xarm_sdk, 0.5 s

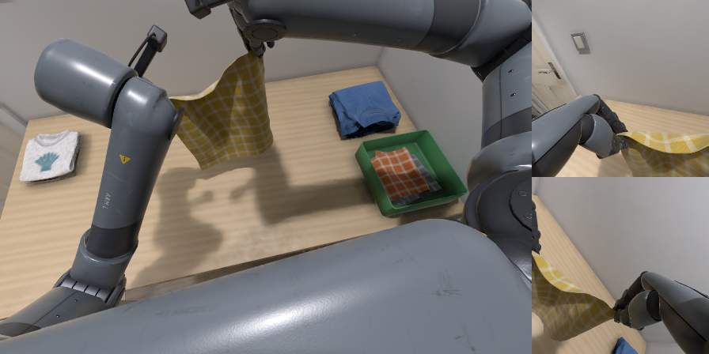R 514 -108 379, -1 -20 -98, 99 12 -4, 0, tips 15 44 123, 24 51 125, 6 51 126, -13 47 121. L 496 84 306, 20 -39 -90, -81 -58 7, 0, tips 15 -39 124, 24 -51 125, 6 -50 125, -13 -47 121. Base. Camera 112 -17 667, 44 -12 -89, -26 -96 0
right.set_servo_cartesian([514.4, -108.4, 379.2, -177.8, 11.6, 97.6])
right.set_gripper_position(0)
right.move_thumb(14.7, 44.3, 123.4)
right.move_index(23.8, 51.1, 125.1)
right.move_middle(5.6, 51.2, 126.2)
right.move_ring(-12.6, 47.3, 120.8)
left.set_servo_cartesian([496.0, 83.5, 306.2, 175.5, -25.9, -52.6])
left.set_gripper_position(0)
left.move_thumb(14.6, -38.6, 123.6)
left.move_index(23.8, -50.5, 124.9)
left.move_middle(5.6, -49.7, 125.4)
left.move_ring(-12.6, -47.3, 121.2)
base.move(0.0, 0.0, 0.0)

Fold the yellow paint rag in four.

right.set_servo_cartesian([503.1, -116.3, 365.2, -175.5, 10.5, 98.0])
right.set_gripper_position(1)
right.move_thumb(20.8, 72.0, 110.1)
right.move_index(22.0, 33.6, 117.6)
right.move_middle(5.6, 39.7, 119.9)
right.move_ring(-12.7, 47.3, 120.8)
left.set_servo_cartesian([484.7, 83.9, 306.6, 174.0, -20.1, -60.0])
left.move_thumb(20.2, -67.4, 110.4)
left.move_index(22.3, -32.7, 116.7)
left.move_middle(5.6, -39.5, 119.8)
left.move_ring(-13.1, -47.2, 121.2)
